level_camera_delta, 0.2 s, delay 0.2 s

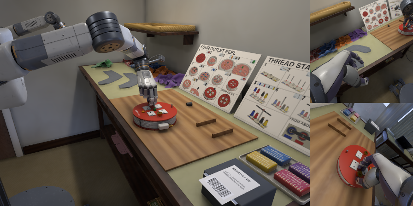R -19 352 846, 0 100 0, 34 0 -94, 27, tips 15 25 124, 24 66 125, 6 67 125, -10 41 59, -22 40 54. L -481 195 1263, 10 93 -36, -95 -2 -32, 27, tips 15 -14 124, 21 -77 125, 6 -34 76, -9 -32 67, -20 -34 61. Base. Camera 1225, 0 39 92, 100 0 0

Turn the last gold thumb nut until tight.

R499499501500394500499t499501500i500500500m500500500r500499506l500500504 L500500500500500500499t500500500i500500500m500500500r500500501l501500501 B500500500
